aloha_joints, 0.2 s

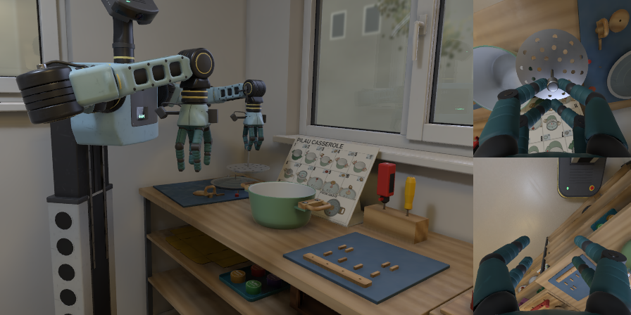R joints 72 78 -59 131 -84 103 143, 355 -278 289, 0 0 -100, 0 100 0, 65, tips 19 -41 131, 19 40 131, -19 40 131, -19 -40 131. L joints 64 78 -59 117 -92 97 155, 407 337 246, -1 0 -100, -46 89 0, 11, tips 19 14 130, 19 -13 130, -19 -7 130, -19 4 130. Torso joints 743. Base. Camera 602 -1122 446, -17 97 -16, 98 18 1
[1.124, 1.363, -1.033, 2.049, -1.602, 1.701, 2.708, 0.10, 0.019, 0.014, 0.130, 0.019, -0.013, 0.130, -0.019, -0.007, 0.130, -0.019, 0.004, 0.130, 1.256, 1.354, -1.021, 2.293, -1.462, 1.798, 2.502, 0.58, 0.019, -0.041, 0.131, 0.019, 0.040, 0.131, -0.019, 0.040, 0.131, -0.019, -0.040, 0.131, 0.743, 0.000, 0.000, 0.000]

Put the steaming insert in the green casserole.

[1.146, 1.303, -1.027, 2.033, -1.614, 1.737, 2.700, 0.00, 0.019, 0.001, 0.125, 0.019, 0.009, 0.118, -0.019, 0.015, 0.117, -0.019, -0.019, 0.116, 1.256, 1.357, -1.021, 2.295, -1.461, 1.796, 2.502, 0.58, 0.019, -0.041, 0.131, 0.019, 0.041, 0.131, -0.019, 0.041, 0.131, -0.019, -0.040, 0.131, 0.743, 0.000, 0.000, 0.000]
